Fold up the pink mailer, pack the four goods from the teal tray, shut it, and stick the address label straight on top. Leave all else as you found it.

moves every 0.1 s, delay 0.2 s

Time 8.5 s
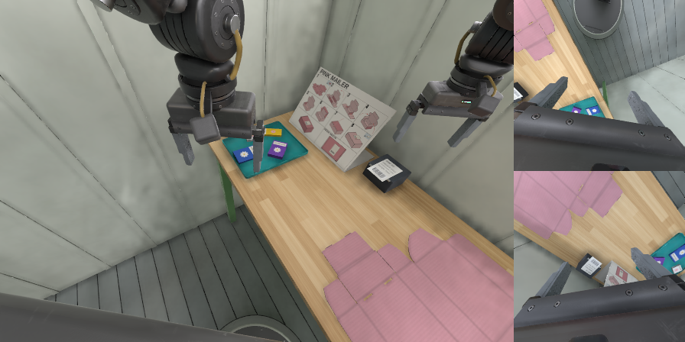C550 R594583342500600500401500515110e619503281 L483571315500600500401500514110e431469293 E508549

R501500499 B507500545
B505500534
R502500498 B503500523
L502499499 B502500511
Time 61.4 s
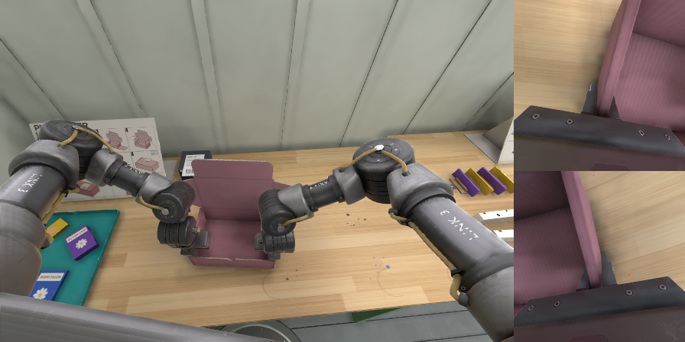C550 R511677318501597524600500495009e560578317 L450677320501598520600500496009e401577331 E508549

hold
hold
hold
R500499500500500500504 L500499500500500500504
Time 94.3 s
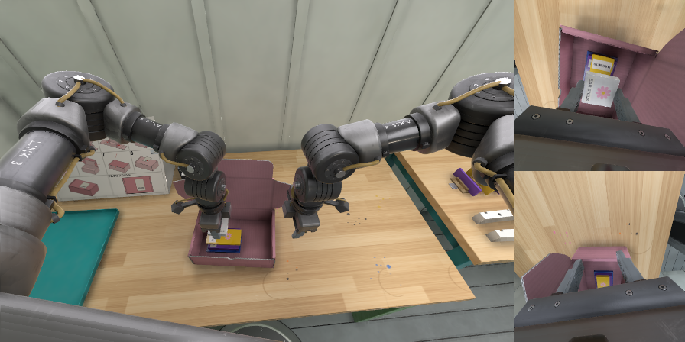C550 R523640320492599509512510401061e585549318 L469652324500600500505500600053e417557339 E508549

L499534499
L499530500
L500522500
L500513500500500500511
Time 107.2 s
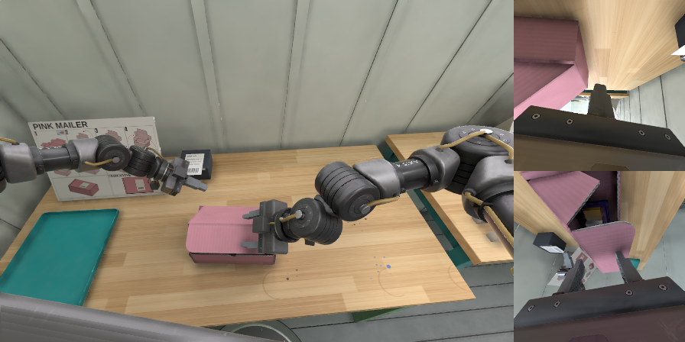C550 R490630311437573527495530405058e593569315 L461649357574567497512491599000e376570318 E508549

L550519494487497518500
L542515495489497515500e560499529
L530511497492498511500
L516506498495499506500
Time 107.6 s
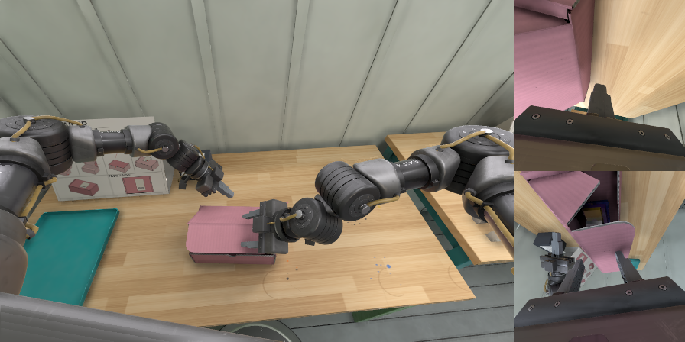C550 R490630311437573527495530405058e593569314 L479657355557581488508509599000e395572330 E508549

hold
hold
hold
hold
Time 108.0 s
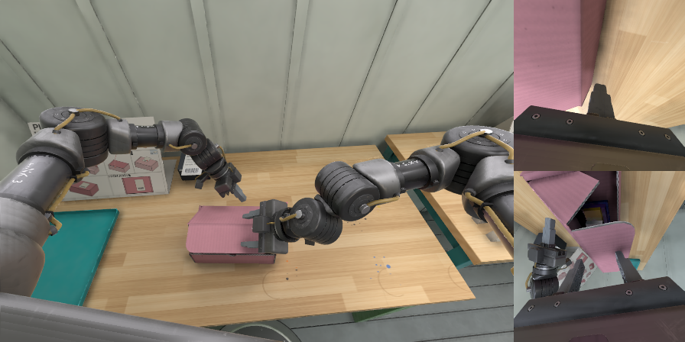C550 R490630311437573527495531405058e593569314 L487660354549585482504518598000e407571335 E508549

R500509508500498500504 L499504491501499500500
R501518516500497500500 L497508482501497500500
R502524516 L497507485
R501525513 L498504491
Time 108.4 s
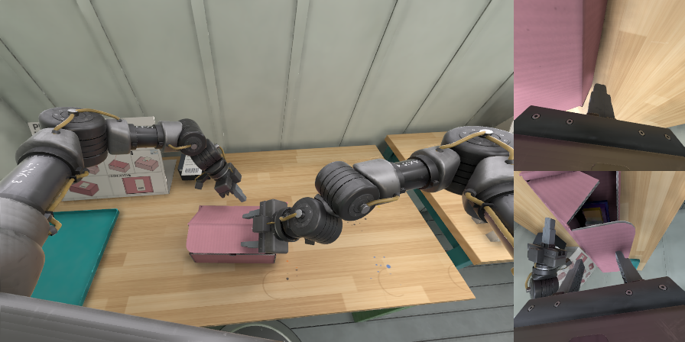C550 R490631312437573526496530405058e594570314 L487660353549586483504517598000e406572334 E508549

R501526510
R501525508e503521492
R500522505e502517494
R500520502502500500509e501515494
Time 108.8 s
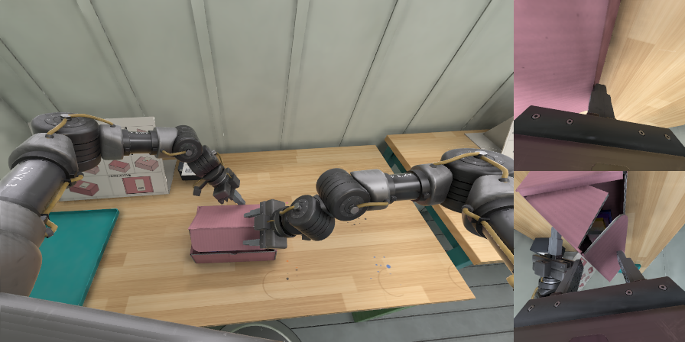C550 R491642317436573524498530405062e598582309 L486661350550586485501516599000e403573333 E508549

R500518501e501514494
R500516502501500500511e501513494
R500511502
R500505502501501500511
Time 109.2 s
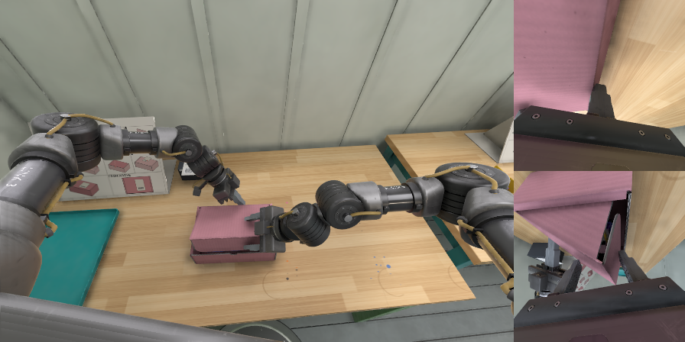C550 R491650317436573524499530405074e598587307 L486661350550586485501516599000e403573333 E508549

R500504499
R500503496500501500512
R500503494
R500502493500500500503
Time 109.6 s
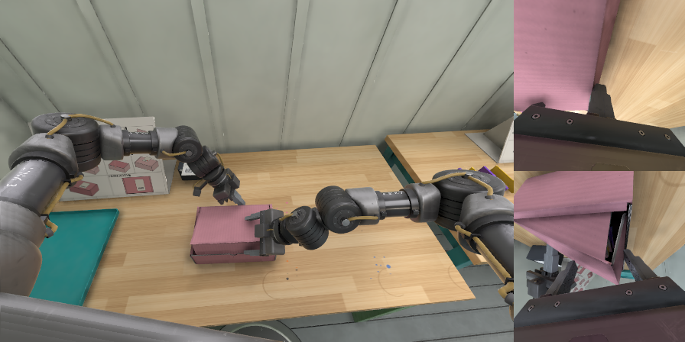C550 R491652317436573525498531405085e598589306 L486661350550585485502517599000e403573333 E508549

R500503494
R500505496
R500508496
R500512495
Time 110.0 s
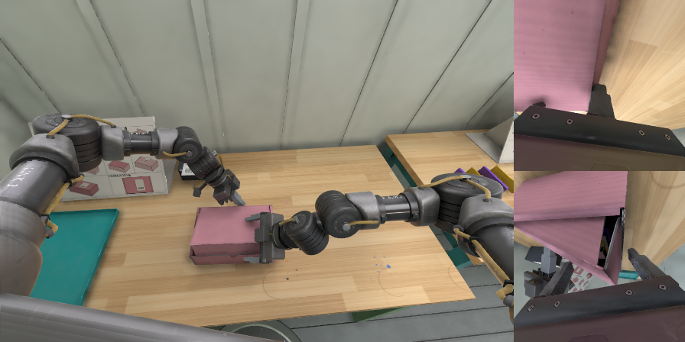C550 R491653315436573525498531405100e598591305 L486662349549586484502517599000e403574333 E508549

R500514496
R500514497
R500512498
R500510498
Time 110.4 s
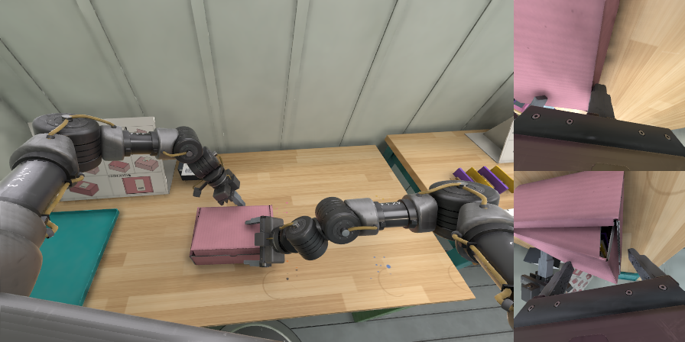C550 R491657314436572525498531405100e599594303 L486662349549586484502517598000e403574333 E508549

R500509499
R500507499
hold
hold
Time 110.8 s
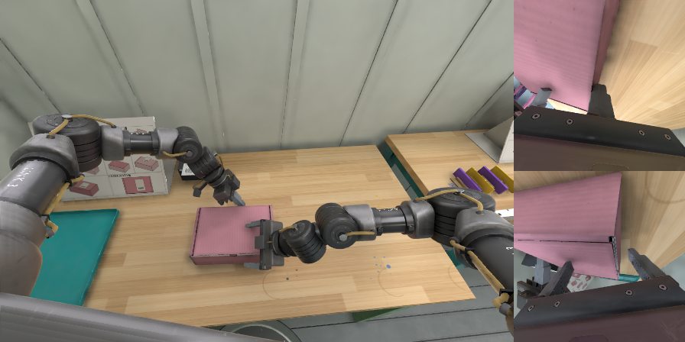C550 R491661313436572525498531405100e599597301 L486662349549586484502517598000e403574333 E508549

R502486498499500499500 L498484501
R504468497499500499487e501472515 L496466503
R505454503497500498500e497453524 L491453505503500499500
R506456510494500495460e490444527 L483455505508500499510
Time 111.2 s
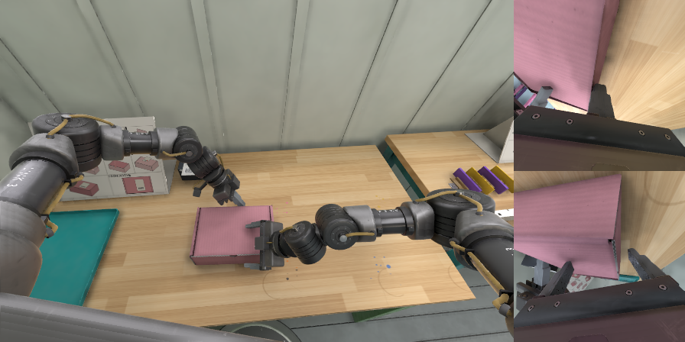C550 R491657313436573525498531405100e599593303 L486658349549586484502517599000e401570333 E508549

R506470529487500489460e477437529 L467470509519500499509
R506487545480500483460e463439528 L453489512530501499514
R505494548480500483460 L445498514536501499500
R503495536484500486466 L444499513538501498512e437510449
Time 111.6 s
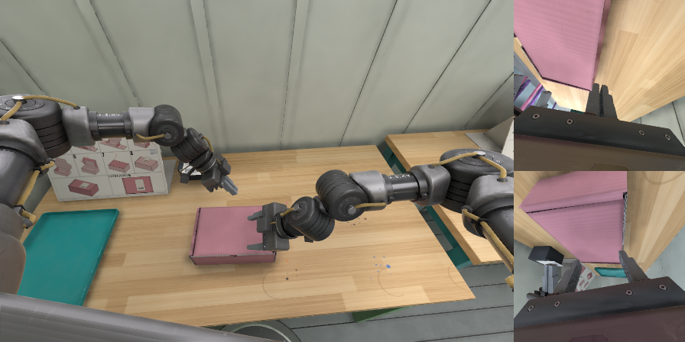C550 R493643318441579519500523403061e595576312 L479643352550586496502504600010e391562330 E508549

R502496519491500492500 L445498512538500498500
L447497511538500498507
R503500500 L446499512538500499500
L447500514538499499506
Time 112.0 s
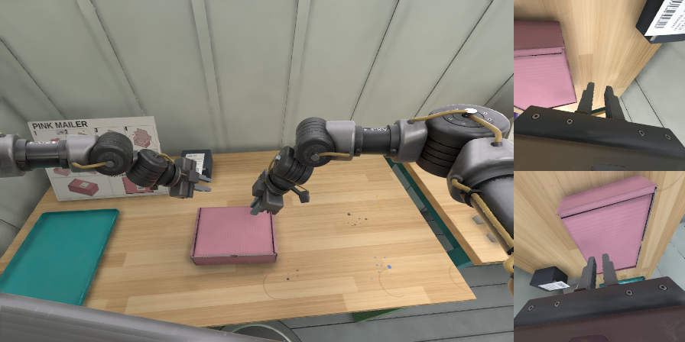C550 R496641333458591499502499400013e583561318 L454642358553573544502447585026e361568303 E508549

R500500501 L452505517539499498500
L459512520539500498500e504536487
L474523522533500499500
L487532524525500499500
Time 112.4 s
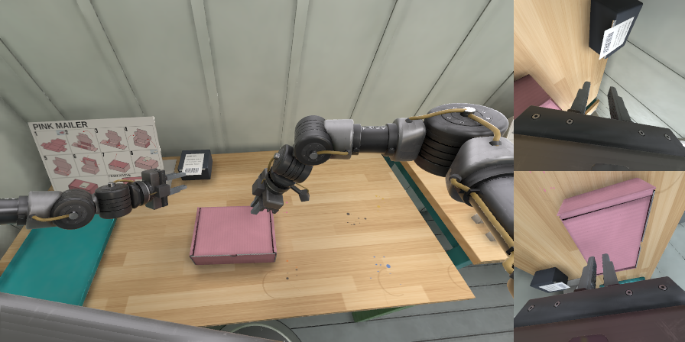C550 R496641333458591499502500400013e582561319 L433643365554539575501411546033e354578289 E508549

L500533521517500499500
L507527516511500499500
L507516508
hold
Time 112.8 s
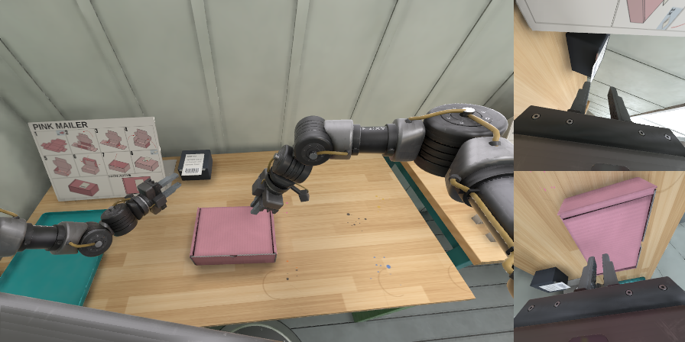C550 R496642333458591499502500400013e582561318 L428654373555515582500402518033e362593292 E508549

L502501500501500500500
hold
hold
L507501511500500500489
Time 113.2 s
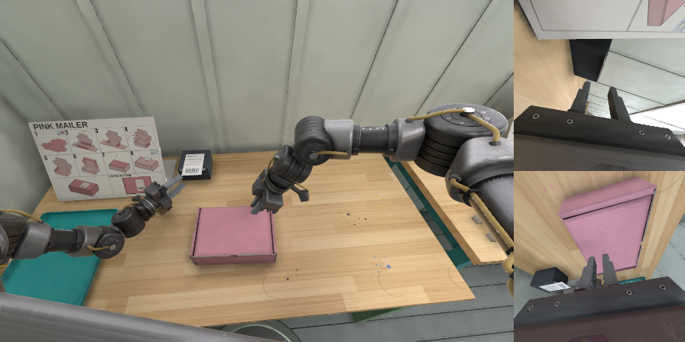C550 R496641333458591499502500400013e582561319 L429658375555511583500401513033e367599293 E508549

L514502521
L517502525
L515502522499499500472
L509502513
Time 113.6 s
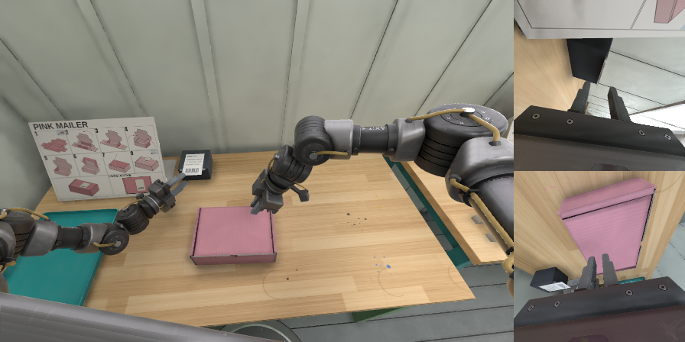C550 R496641333458591499502500400013e582561319 L433658380555510583499401512022e371602297 E508549

hold
hold
hold
L501503501499500500500
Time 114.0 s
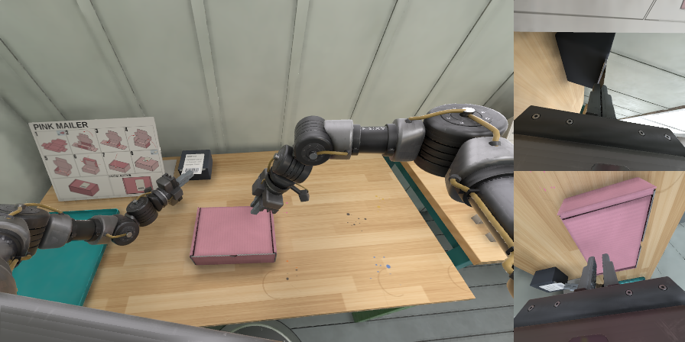C549 R496641333458591499502500400013e582561319 L436658385554510584499401512000e373603299 E508549

L501501499
L501493492e492491500
L502481484e484482497
L501466480e476474493
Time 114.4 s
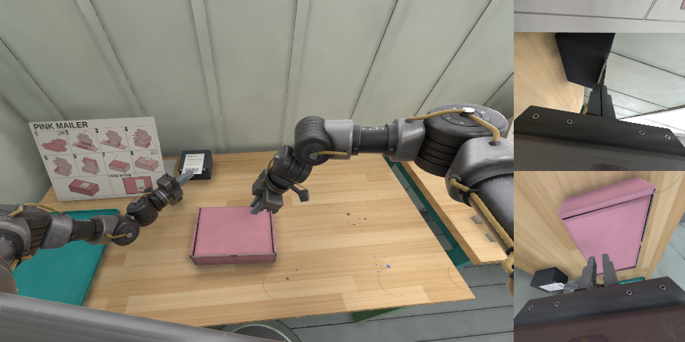C550 R496642333458591499502500400013e582561319 L436658385554510584499401512000e372601299 E508549

L502458480e476472492
L512469473
L525485464499501500500
L536493453498501500500
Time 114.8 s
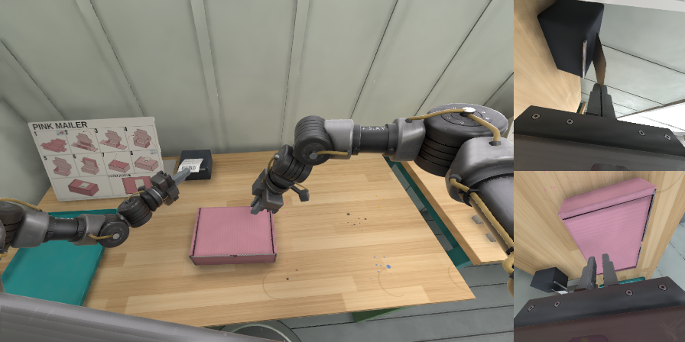C550 R496641333458591499502500400013e582561319 L436646378554511584499401513000e365593297 E508549

L541492446498501500500
L543492442498501499500e509522493
L543492441499501499500e515530493
L543495442499501499500e522538490
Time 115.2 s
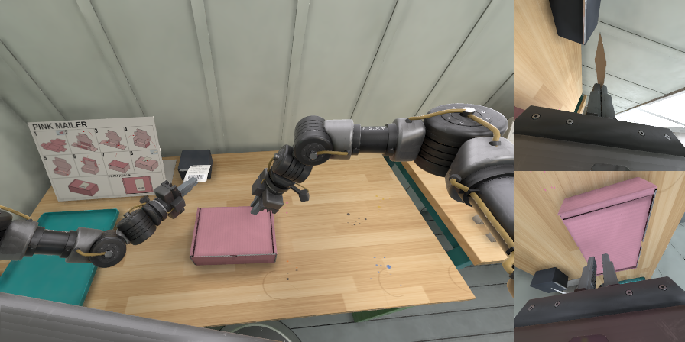C550 R496641333458591499502500400013e582561318 L449641359554513583500401516000e363595292 E508549

L544498442498501500500e526548479
L543502443498501500500e529554465
L540504445e529554450
L532504456499500499500e525542452
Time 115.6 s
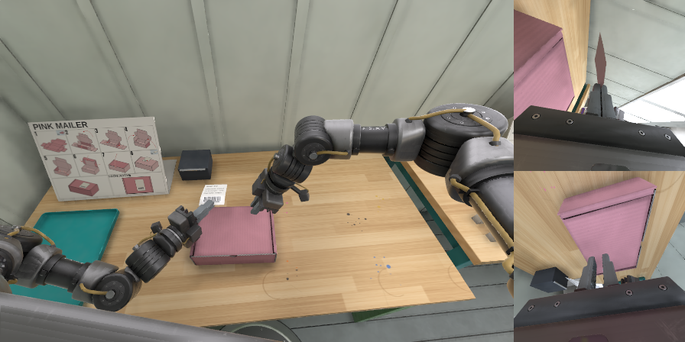C550 R496641333458591499502500400013e582561318 L469639332556516582500402519000e374616283 E508549

L523504469e520528465
L512503485
L504502495
hold
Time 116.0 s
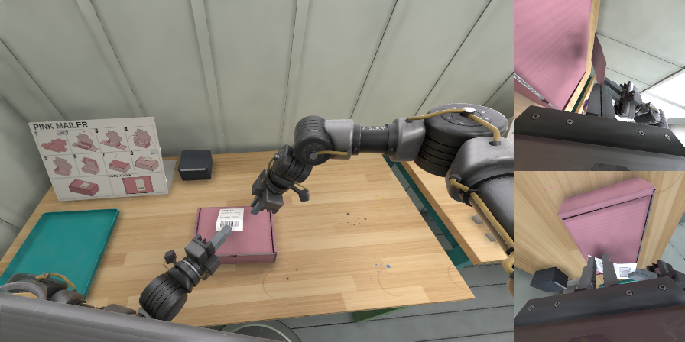C550 R496641333458591499502500400013e582561319 L480641317556517581499402521000e381628270 E508549

hold
hold
R489506500 L501508498
R477513501500499500500 L501517498
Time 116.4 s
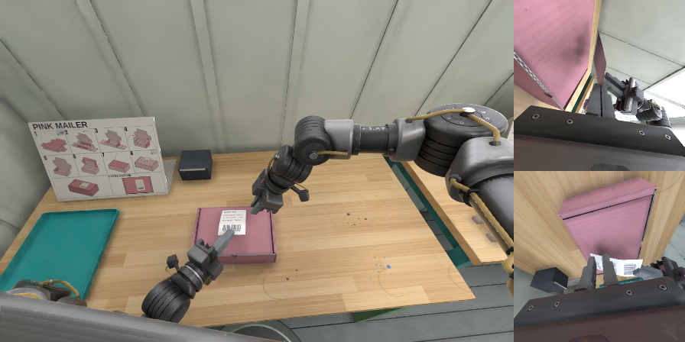C550 R496641333458591499502500400013e582561318 L481641315556517581499402521000e383629268 E508549

R468520501 L500522497500499500500
R466522501500499500500 L499521497
R474523500 L500517497
R485521500 L501512498
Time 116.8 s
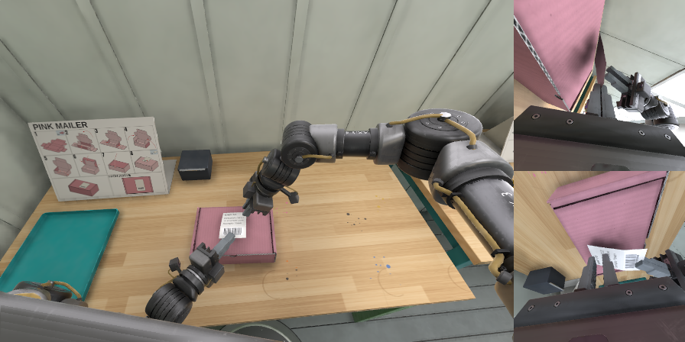C550 R488646333458591498503500400013e574565319 L481647315555517582499402520000e383630267 E508549

R494516500
R499511500
R500509499 L500500500
R500508500
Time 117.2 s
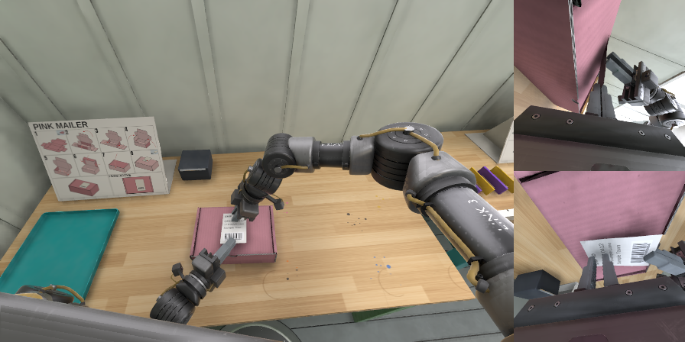C550 R480655334458591498503500400013e565571319 L481652314555517582499402520000e384631266 E508549

hold
R500504500 L500499500500500500512
hold
L500500500
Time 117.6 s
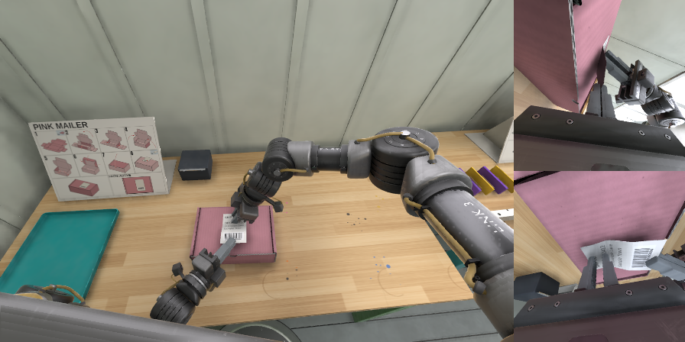C550 R480657334458591498503500400013e565573319 L481652314555517582499402521000e384631266 E508549

hold
L500500499
L500499495
L500497489
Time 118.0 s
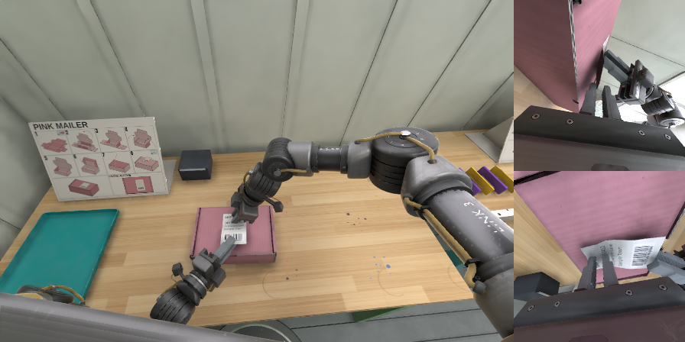C550 R480657334457591499503500400013e565573319 L481652314555517582499402521012e384631266 E508549

L500496482e499505478
R500503500 L500495478500500500507e499505474
R500497499 L495491470e495501470
R500491496 L488486465500500500521e488495462
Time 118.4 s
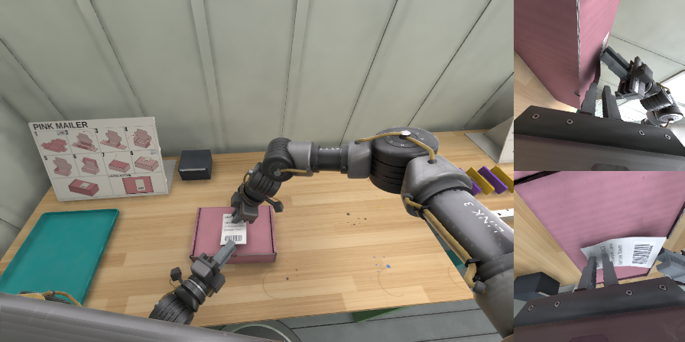C550 R480657334457591499503500400013e565573319 L481651310555517582499402521012e384631262 E508549

R501491485 L479482460
R501497474e507498500 L474479459500500500507
R501504476 L475480465
R501507487 L481485475
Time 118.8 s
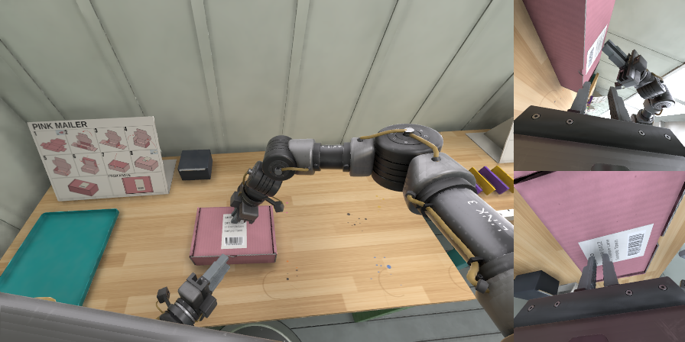C550 R480654331458591499503500400013e566572319 L476646295555518582500402521033e379630247 E508549

R501509496 L490493488
R501507500
R500498500
R501491496
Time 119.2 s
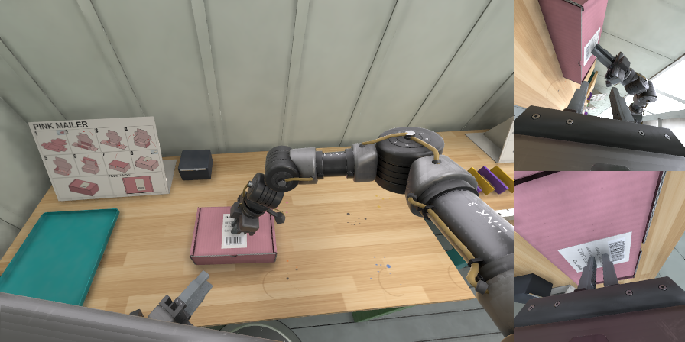C550 R480657325458591498503500400013e568573319 L468640285555518582500402522040e371623239 E508549

R500491485 L500499500
R501498474
R501504476
R501507486
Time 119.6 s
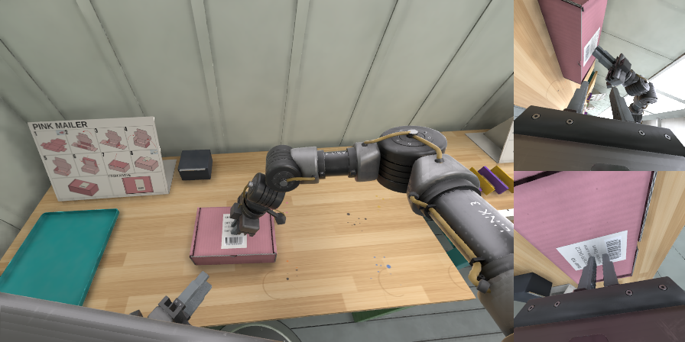C550 R481654322458591499503500400013e568572319 L468640285555517582499402521040e371623239 E508549

R501508496
R500508499
hold
hold
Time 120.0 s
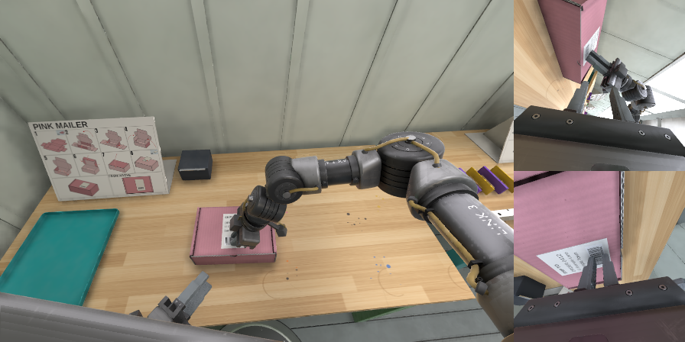C550 R481657315458591498503500400013e569576318 L468640285555517582499402521040e371623239 E508549

hold
hold
R509489501
R519475503500500500511
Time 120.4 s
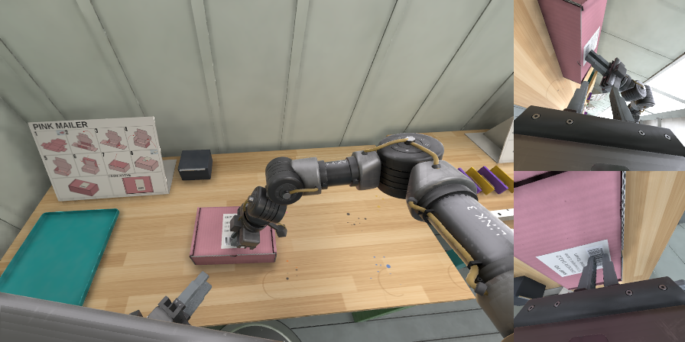C550 R481657316458591499503500400013e569576318 L468640285555517582499402521040e371623239 E508549

R531465509e533471502
R540466511500500500522e540469499
R545467514e543468496
R544471515499499500512
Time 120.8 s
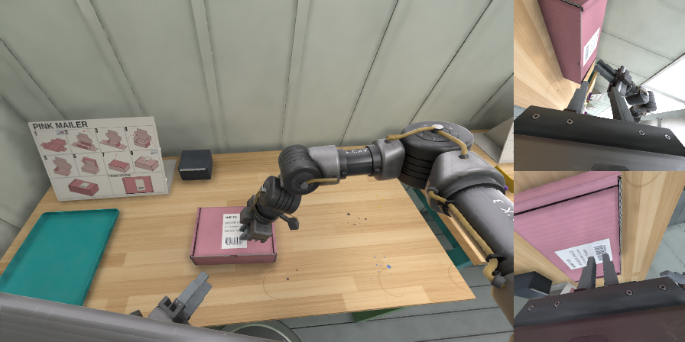C550 R492646318458591499503501400028e581566318 L468640285555517582499402521040e371623239 E508549

R537475514
R527482510
R515491505
R506497502
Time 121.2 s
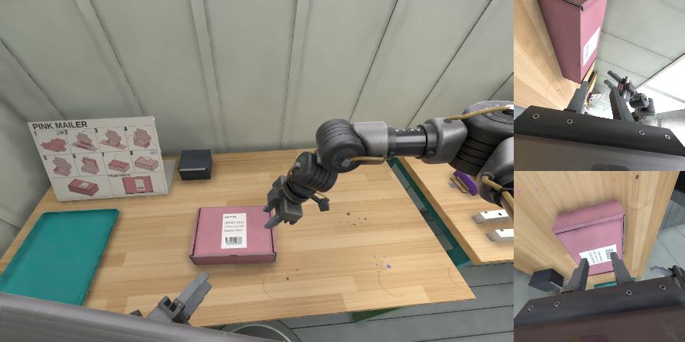C550 R506636323457590498504500400040e593558316 L468639285555517582500402521040e371623239 E508549

hold
hold
hold
R500500499
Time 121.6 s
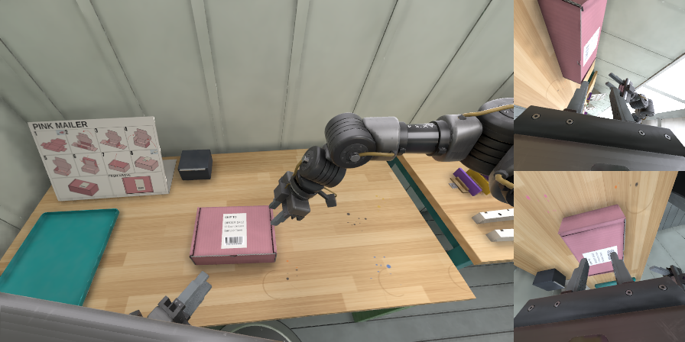C550 R509634324458591498504500400040e597556314 L468640285555517582499402521040e371623239 E508549

hold
hold
hold
hold
hold
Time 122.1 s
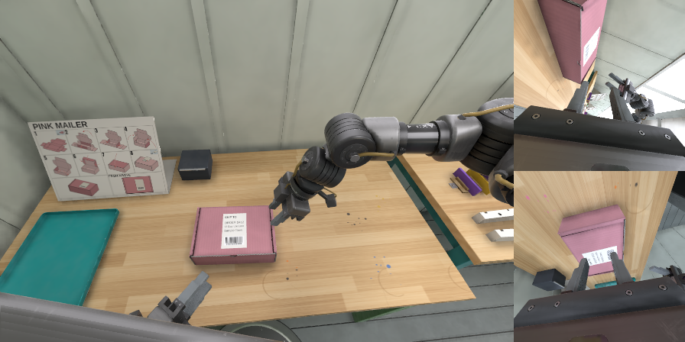C550 R509634324458591498504500400040e597556314 L468640285555517582499402521040e371623239 E508549

hold
hold
hold
hold
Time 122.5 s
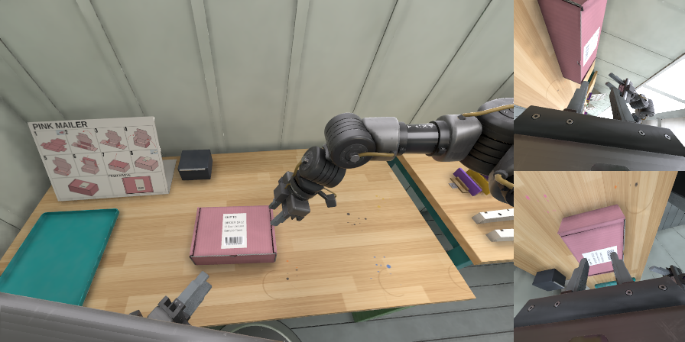C550 R509634324458591498504500400040e597556314 L468639285555517582499402521040e371623239 E508549

hold
hold
hold
hold
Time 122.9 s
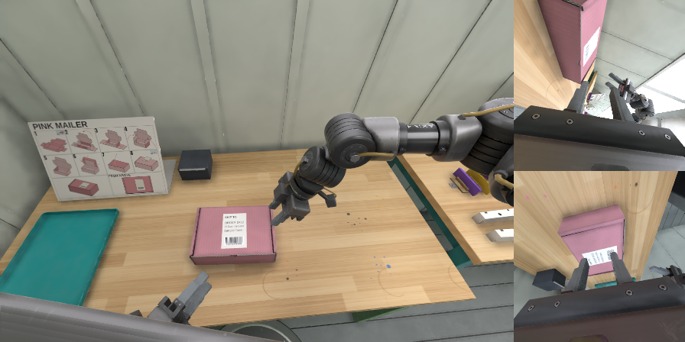C550 R509634324458591498504500400040e597556314 L468639285555517582499402521040e371623239 E508549

done
